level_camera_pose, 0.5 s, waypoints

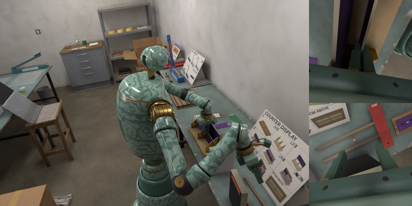R 329 730 622, 35 92 -21, -4 -21 -98, 60. L 228 874 1118, -1 100 -1, -98 -1 -18, 3. Base. Camera 933, -6 48 87, 99 13 0
R582683405535592479496479402060 L557719530499600499402499482003 B500500500

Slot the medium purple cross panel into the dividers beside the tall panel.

L557719529499600499402499482019
